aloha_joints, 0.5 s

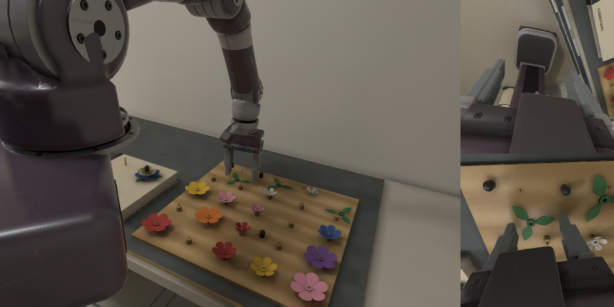R joints 48 65 22 61 0 33 -6, 377 -545 49, -1 1 -100, -67 -74 0, 64. L joints -29 19 11 119 0 31 29, 350 29 276, 0 0 -100, 0 -100 0, 94. Torso joints 840. Base. Camera -285 -218 469, 82 -36 -44, -39 -92 4
[-0.503, 0.327, 0.190, 2.085, -0.001, 0.540, 0.504, 1.00, 0.843, 1.134, 0.379, 1.069, -0.002, 0.569, -0.109, 0.68, 0.840, 0.000, 0.000, 0.000]

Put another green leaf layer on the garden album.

[-0.503, 0.327, 0.190, 2.085, -0.001, 0.540, 0.504, 1.00, 0.843, 1.183, 0.376, 1.036, -0.002, 0.554, -0.109, 0.68, 0.840, 0.000, 0.000, 0.000]
